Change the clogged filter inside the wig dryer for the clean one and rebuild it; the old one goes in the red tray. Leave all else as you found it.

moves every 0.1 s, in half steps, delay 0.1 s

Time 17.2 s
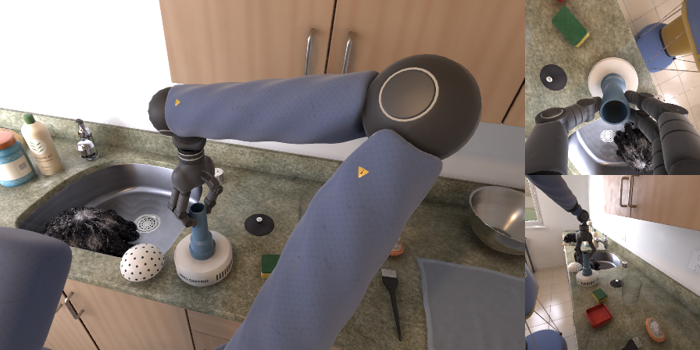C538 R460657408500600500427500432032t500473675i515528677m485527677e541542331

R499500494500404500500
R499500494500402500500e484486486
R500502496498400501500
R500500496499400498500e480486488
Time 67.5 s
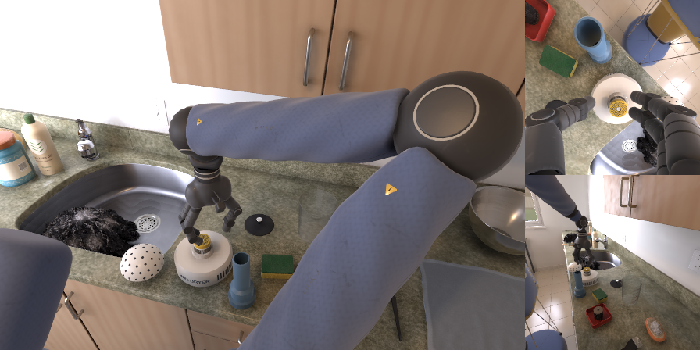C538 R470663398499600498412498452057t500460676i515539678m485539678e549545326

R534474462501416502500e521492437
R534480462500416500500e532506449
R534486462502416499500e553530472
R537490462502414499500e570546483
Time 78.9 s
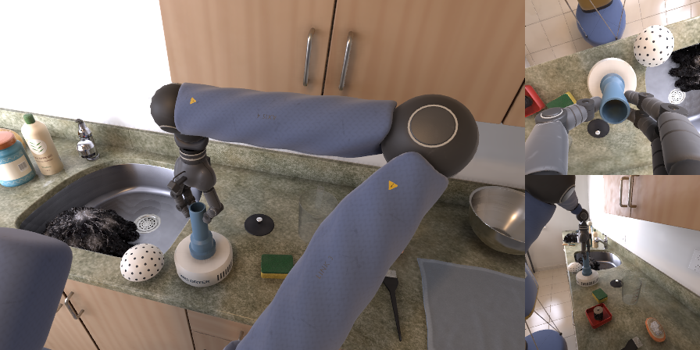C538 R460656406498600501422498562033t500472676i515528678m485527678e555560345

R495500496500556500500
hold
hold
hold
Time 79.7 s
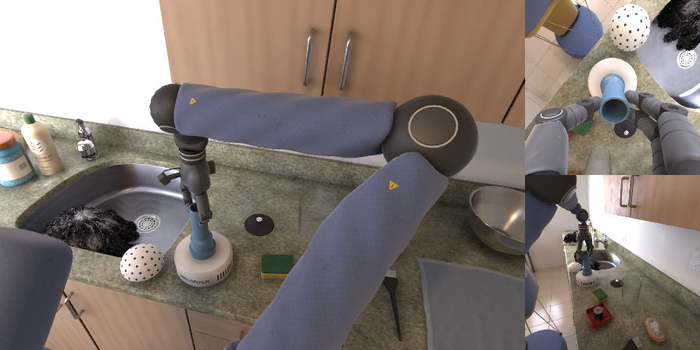C538 R460655406498600501457498590034t500471676i515529678m485527678e555560345

R497498499502478499500t500497500i500504500m500504500
R497498499502456499500t500492500i500508500m500509500
R497498499502430499500t500490500i500508500m500509500e500494491
R496498497502412499500m500507500
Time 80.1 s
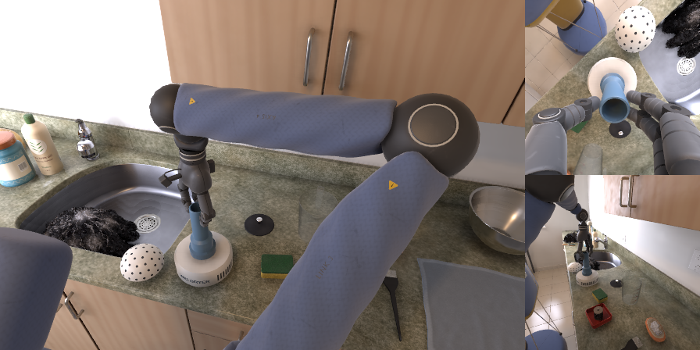C538 R460655406498600502443498582043t500467676i515533678m485532678e555559345

R496496497502406499500e498490488
R497498499502404499500t500499500
R496498497502404499500e496488488
R496498497502404499500
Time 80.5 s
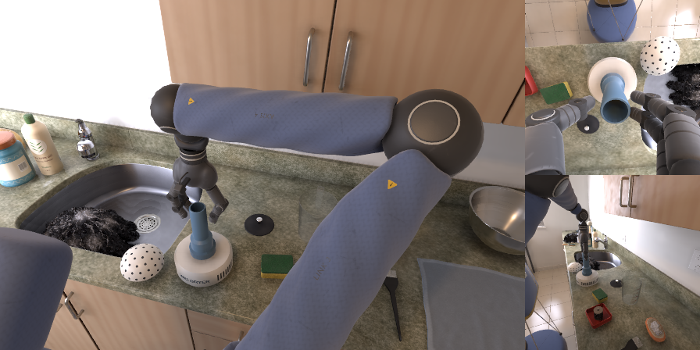C538 R460655407498600502404497527057t500459676i515539678m485538678e553556342

R496496497502404499500e495490487
R497498499504404498500
R499498498504404498500e495488487
R499498498502406499500
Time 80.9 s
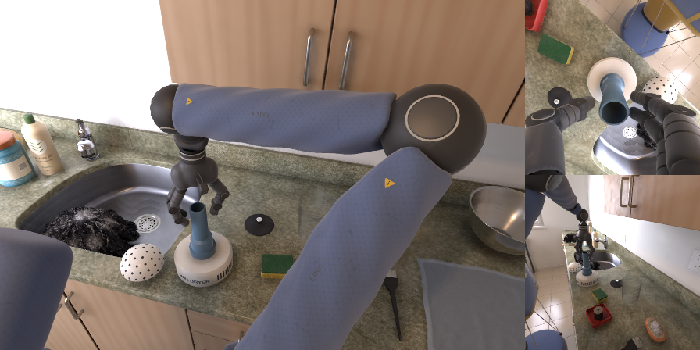C538 R460655406498600501407498465057t500459676i515539678m485539678e552554340

R497498499502404499500e495488487
R497498499502404499500
R496496497502404499500e494488485
R496498497504404498500
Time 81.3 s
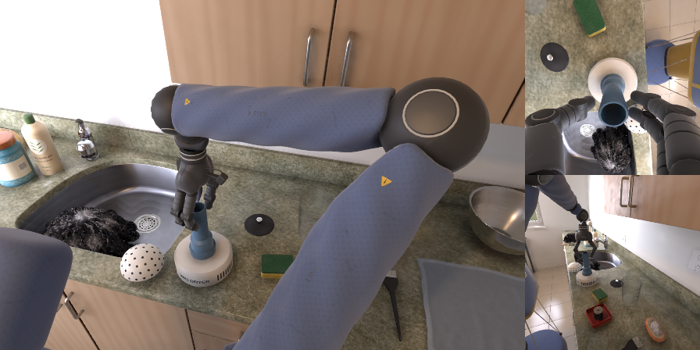C538 R460655407498600501462500408057t500459676i515539678m485539678e550551337

R496498497504404498500e494488485
R496498497502404499500
R497498499502404499500e495488487
R497498499502406499500
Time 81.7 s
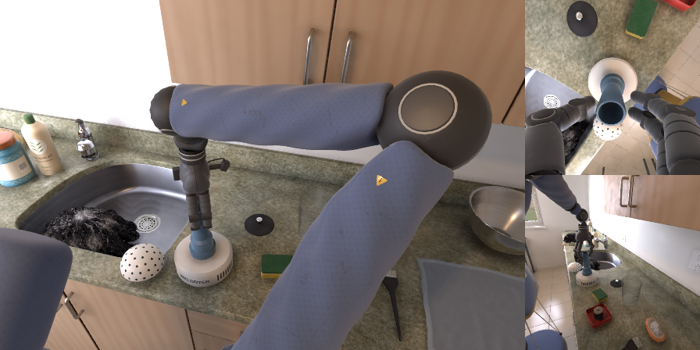C538 R460655406498600501533502406057t500459676i515539678m485539678e547548334

R498496496502406499500e492488484
R497498499503404501500
R497496499503420501500e495490487
R499498498502456499500
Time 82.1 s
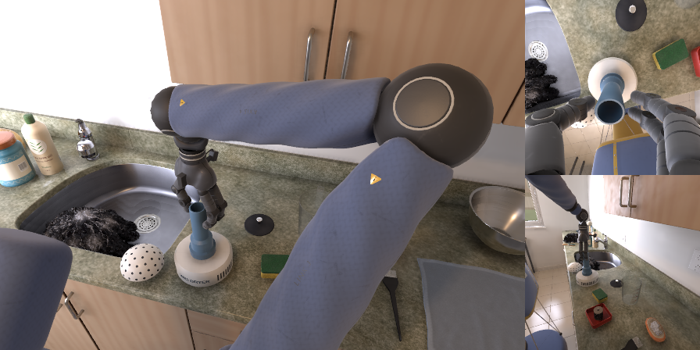C538 R460655406498600501587503451057t500459676i515539678m485539678e545545331

hold
hold
hold
R491496500499506498500t500506500i500493500m500493500
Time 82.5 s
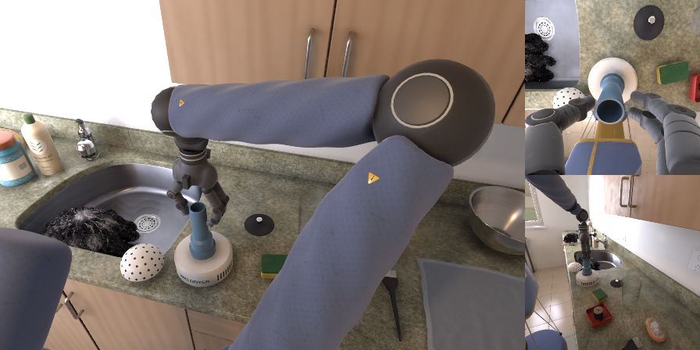C538 R460656406498600502595502469057t500459676i515539678m485539678e544543330

R486496499497508495500t500512500i500488500m500488500
R487498500498506496500t500512500i500488500m500488500
Rt500512500i500487500m500488500
Rt500500499i500498499m500499499
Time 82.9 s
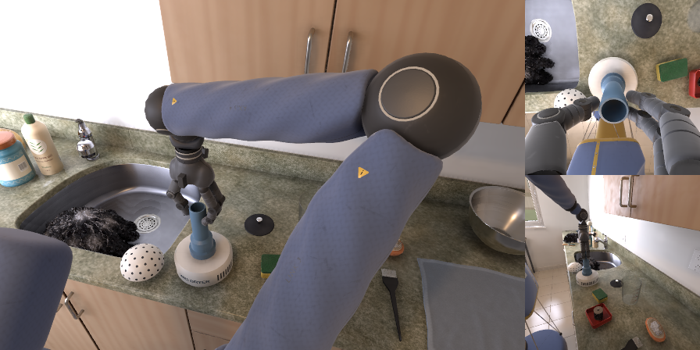C538 R459655407500600500594500466042t500467676i515532678m485531678e541542332

R498498496500504500500t500505498i500494498m500494498
R496500497500522500500t500513495i500490496m500490496
R496498500500544500500t500517494i500488496m500488496
R497498499499568498500e511512512
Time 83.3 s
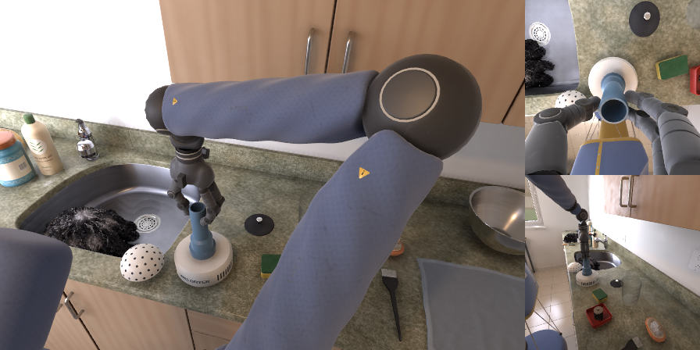C538 R459656407500600500591500459035t500471676i515529678m485528678e541543332

R499498498499586498500t500516495i500486496m500487497
R499498498500594500500e516516514
R500498500500596500500
R499498498499596498500
